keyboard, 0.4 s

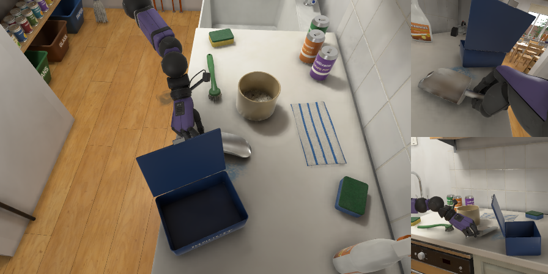R -33 683 425, 42 88 -21, -24 -12 -96, 10, tips 16 35 121, 24 60 122, 6 60 122, -8 30 75, -17 31 67. Base. Camera 710, -2 85 53, 100 3 0

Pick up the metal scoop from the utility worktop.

> r36 k1 l4 x10 middle 0 -1 0 ring 0 -1 -6 little 1 -1 -7
